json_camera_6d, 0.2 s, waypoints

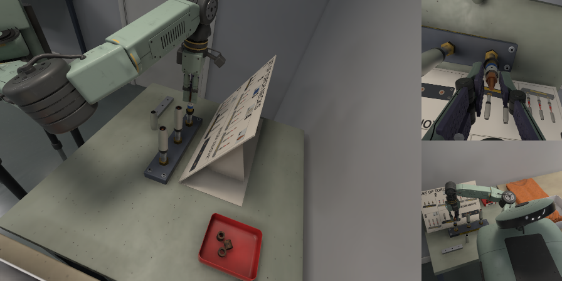R -61 -147 656, -14 69 71, 15 -70 70, 21. Base. Camera 526, 14 -69 -71
{"arm": {"position": [-0.061, -0.147, 0.656], "rotation": [-0.979, -0.203, 0.006, 0.149, -0.699, 0.699], "gripper": 0.021}, "base": [0.000, 0.000, 0.000]}

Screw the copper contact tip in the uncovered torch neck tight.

{"arm": {"position": [-0.062, -0.147, 0.656], "rotation": [-0.932, 0.153, -0.329, -0.335, -0.711, 0.619], "gripper": 0.021}, "base": [0.000, 0.000, 0.000]}
